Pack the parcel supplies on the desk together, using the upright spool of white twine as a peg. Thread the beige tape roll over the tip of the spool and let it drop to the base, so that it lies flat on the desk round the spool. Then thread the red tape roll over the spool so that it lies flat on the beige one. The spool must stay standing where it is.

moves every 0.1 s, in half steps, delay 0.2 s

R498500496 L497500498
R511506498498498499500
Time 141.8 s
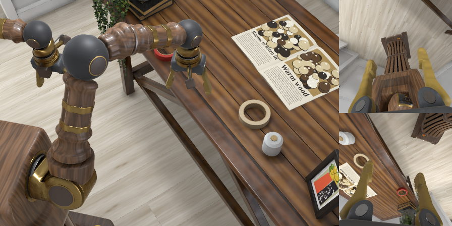C555 R501754448500600500403500522100e447667399 L404758456500600500597500478100e329697458

R529518504498494496497
R557536509493478490500
R584554516484458478486
R602566519472438470500
R608572521464424464483
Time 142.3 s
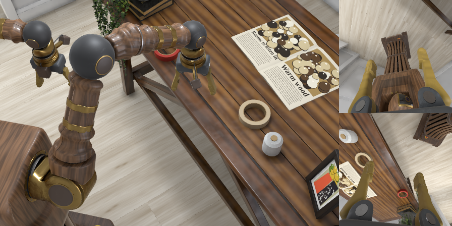C555 R509758450504600496401505513087e452671403 L404758456500600500597500478100e329697458

R608574521454418465500
R608576518448416466484
R605578518443416469500
R600582518438418473485
R596588517433424477500
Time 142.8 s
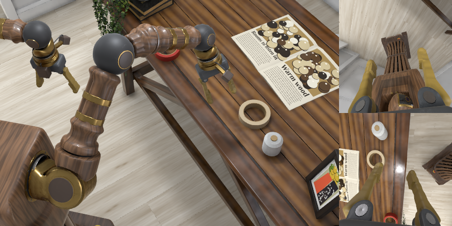C555 R531773454533591477413520456057e459688420 L404758456500600500597500478100e329697458

R593598515431430480500
R580604513443446484500
R560606509461464489500
R538592502
R517570497
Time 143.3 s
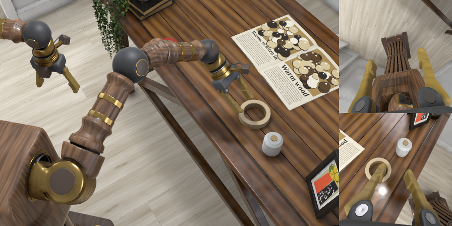C555 R549793458557573462443502418045e465716432 L404758456500600500597500478100e329697458

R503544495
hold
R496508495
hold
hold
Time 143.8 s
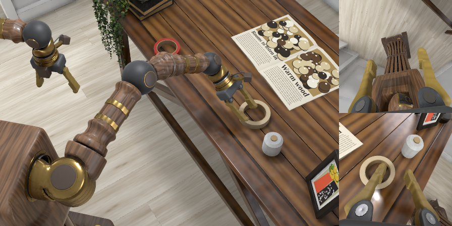C555 R551803459559571461445500416045e468726433 L404758456500600500597500478100e329697458

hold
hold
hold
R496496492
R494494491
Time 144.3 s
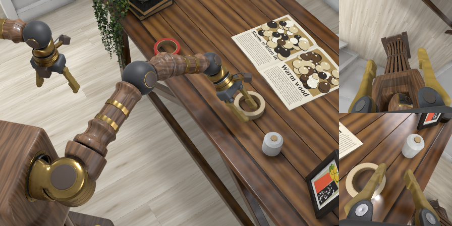C555 R551803459559571461445500416045e468726433 L404758456500600500597500478100e329697458

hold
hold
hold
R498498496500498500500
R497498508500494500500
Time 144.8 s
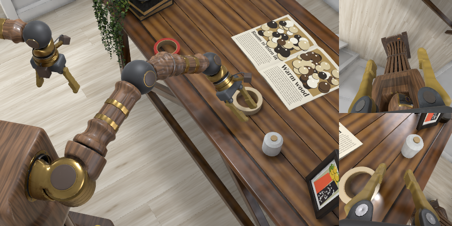C555 R551803459559571461445500416045e467725433 L404758456500600500597500478100e329697458

R497500522500486500500
R496504537500474500500
R496510544500464500500
R497518545500458500500
R497528542500456500500
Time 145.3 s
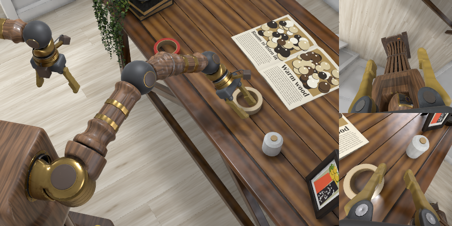C555 R551803464563571468455500411045e467726434 L404758456500600500597500478100e329697458

R497546532500462500500
R496558519500472500500
R495558507
R496546499 L501498496
R495528497
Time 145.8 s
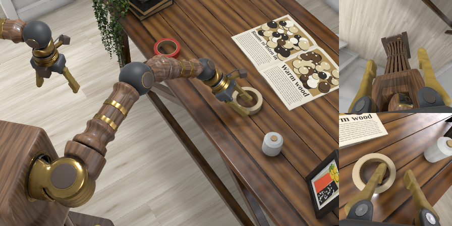C555 R551813471568571483477499403045e465731435 L404758456500600500597500478100e329697458

hold
hold
R495498494501500498460
R495498494501500498460
R495498494500500500460
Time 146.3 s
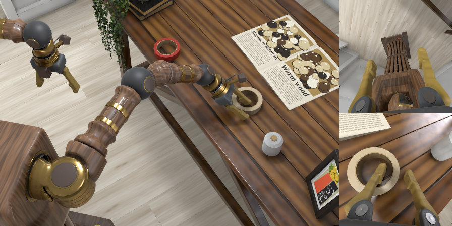C555 R552816472569571484478499403045e466734435 L404758456500600500597500478100e329697458

R495498494500500500467
hold
hold
hold
hold
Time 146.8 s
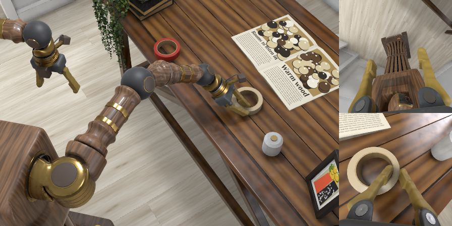C555 R551817472569571484477499403015e466734435 L404758456500600500597500478100e329697458

R496480495
R497460493
R497426490501500498500
R498402482504504498500
R503386465507512497500
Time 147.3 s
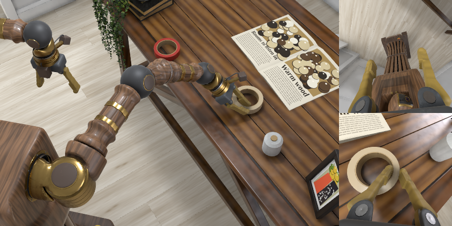C555 R552812471569571484477500403015e465730435 L405758456500600500597500478100e329697458

R510386445511520495500
R517400421513524495500e498444486
R523420399515528493500
R528448382515528493500
R530470372515528493500
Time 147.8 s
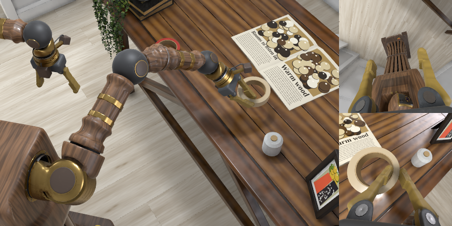C555 R554792461568570481466507406015e462711432 L404758456500600500597500478100e329697458

R532486366513528492500
R531496364512526494500
R529504373511522495500
R524510387508516496500
R518518417
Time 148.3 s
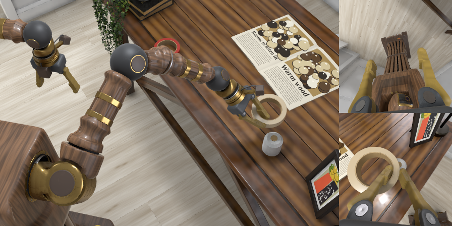C555 R561788435567570475450517415015e464704428 L404758456500600500597500478100e329697458

R510522448
R503518475
hold
R499504494
hold
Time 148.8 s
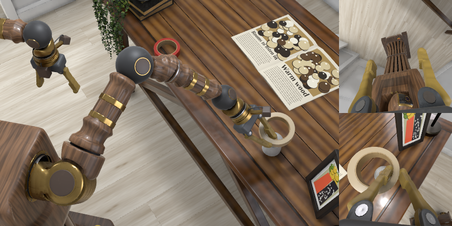C555 R563792425567569473447520418015e467706427 L405758456500600500597500478100e329697458

hold
hold
R497510498
R497522498
R497528498
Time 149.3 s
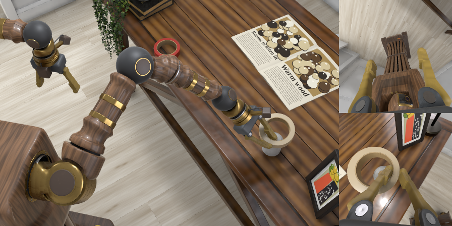C555 R563793425567569473447520418015e467706427 L404758456500600500597500478100e329697458

R498528499
R498524499
R498522496
R498514496
hold
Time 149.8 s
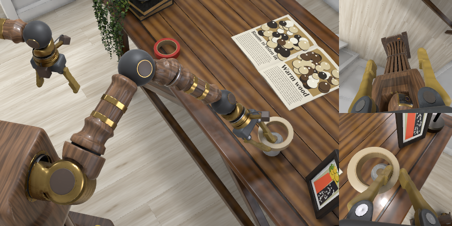C555 R563799425567569473447519418015e468711429 L404758456500600500597500478100e329697458

hold
hold
R500500497500500500515
hold
hold
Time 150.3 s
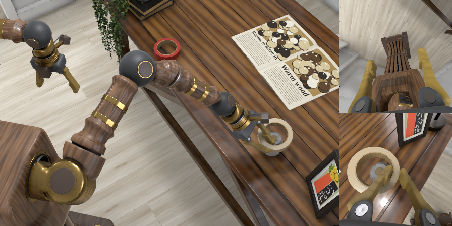C555 R563800425567569473447520418018e468712429 L404758456500600500597500478100e329697458

hold
hold
hold
hold
hold
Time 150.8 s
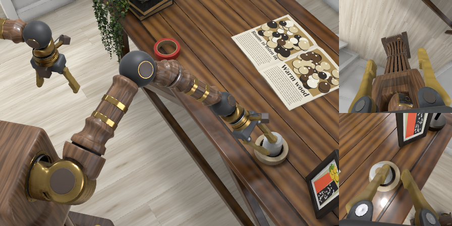C555 R563800425567569473447520418030e468712429 L404758456500600500597500478100e329697458

R497494498
R494478501
R487462511
R469454540500498500500
R450456573498492499500
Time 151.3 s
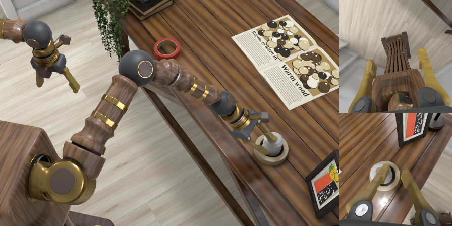C555 R563797425567569473447519418030e467710429 L404758456500600500597500478100e329697458

R433470600497484498500
R426482610496474495503
R425494611496464495500
R429498606495458494504
R431500603495454494500
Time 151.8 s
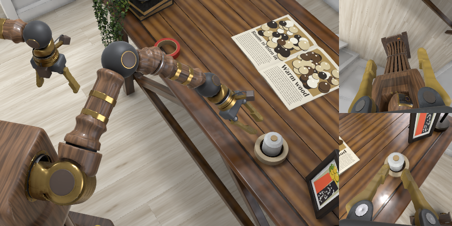C555 R551792444571568481458519411033e454706434 L404758456500600500597500478100e329697458

R432500602493452493500
R432500602493450493500
R433500600493450493504
R432502599493452495500
R435502594493454495500
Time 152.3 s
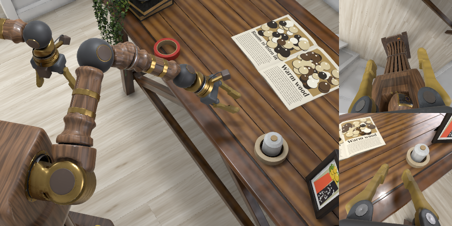C555 R538792465577563502490516402038e438710439 L404758456500600500597500478100e329697458

R452502567495466497500
Re505516506
Re524504500
R496500499e540496496
R496502495e546492494
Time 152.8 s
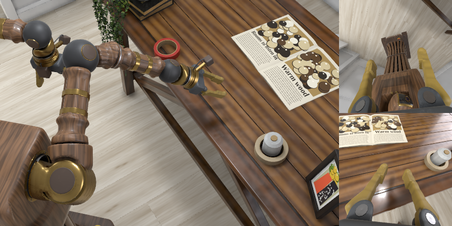C555 R529792478577562516511512401038e431712440 L404757456500600500597500478100e329697458

R497502493e553488491
R499502492e564482487
Re577474481
R497500493e593468473
R490498507501494498503e591472472
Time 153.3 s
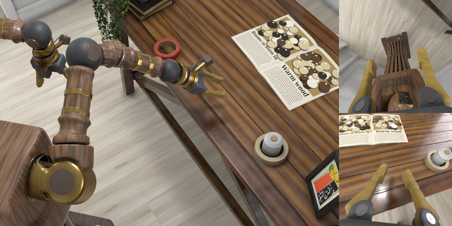C555 R529792478577562516511512401038e435708438 L404758456500600500597500478100e329697458

R470500535498480496503e559492486
R452500564496466495500e522512501
R438500583495456494500e495528514
R432502589493452493503e487534518
R432504589493452493500e489538519
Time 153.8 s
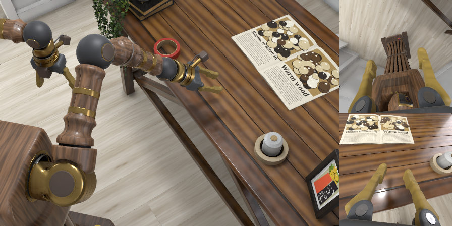C555 R523792487575561526524510404041e441703435 L404758456500600500597500478100e329697458

R438504576495456494500e497536518
R458502549e513530512
R479502519498484499500e528522505
R489500509498490499500e539520501
R475502529497480498500e533528506
